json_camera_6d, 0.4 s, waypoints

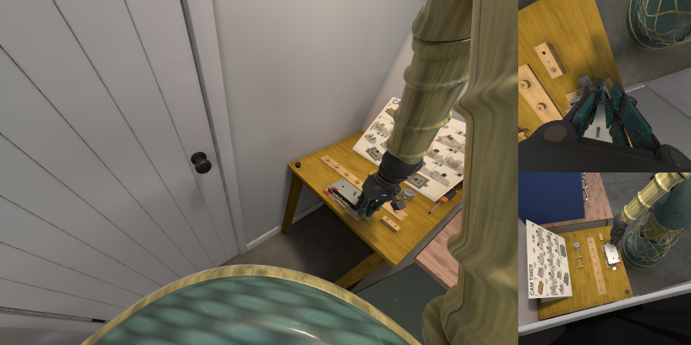R 383 131 630, 0 70 71, -99 -7 8, 15. Camera 1413, 0 -70 -72
{"arm": {"position": [0.383, 0.131, 0.630], "rotation": [-0.106, 0.708, -0.698, -0.994, -0.074, 0.076], "gripper": 0.015}}

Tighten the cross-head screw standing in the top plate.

{"arm": {"position": [0.386, 0.130, 0.629], "rotation": [0.086, 0.709, -0.700, -0.996, 0.063, -0.058], "gripper": 0.015}}
